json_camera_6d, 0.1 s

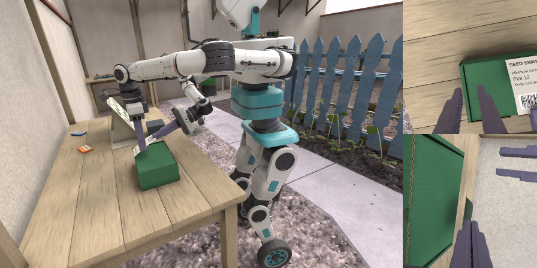R -200 11 885, -84 52 -16, -39 -78 -49, 0. L -218 42 750, 8 91 40, -38 -35 86, 25. Base. Camera 510, -8 -91 -40
{"right": {"position": [-0.200, 0.011, 0.885], "rotation": [0.378, 0.346, -0.859, -0.393, -0.780, -0.487], "gripper": 0.000}, "left": {"position": [-0.218, 0.042, 0.750], "rotation": [-0.920, 0.222, -0.323, -0.384, -0.348, 0.856], "gripper": 0.025}, "base": [0.000, 0.000, 0.000]}

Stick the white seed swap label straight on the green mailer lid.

{"right": {"position": [-0.187, 0.025, 0.895], "rotation": [0.377, 0.346, -0.859, -0.428, -0.758, -0.493], "gripper": 0.000}, "left": {"position": [-0.219, 0.042, 0.752], "rotation": [-0.920, 0.222, -0.323, -0.384, -0.348, 0.856], "gripper": 0.025}, "base": [0.000, 0.000, 0.000]}
